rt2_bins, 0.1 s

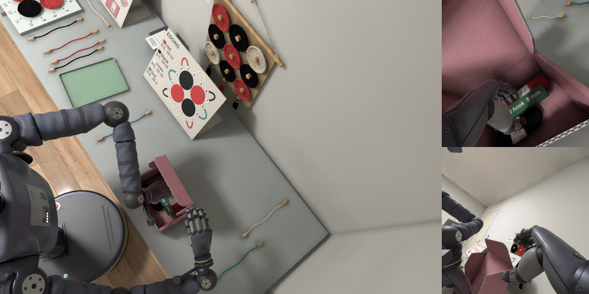R 560 -148 1060, -5 93 -36, 15 37 92, 69, tips 15 5 125, 21 88 126, 4 88 126, -13 88 122, -27 86 110. L 493 -18 836, 0 0 -100, -97 -25 0, 44, tips 16 -18 125, 22 -77 125, 4 -75 126, -12 -76 122, -28 -78 109. Camera 451 -253 2169, 25 28 -93, 94 -29 17

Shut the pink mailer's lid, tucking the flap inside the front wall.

0 133 132 132 127 152 122 120 128 131 128 128 124 128 128 125 128 128 125 128 128 128 128 125 128 144 131 121 128 144 128 128 128 128 129 128 128 128 128 128 128 128 128 128 128
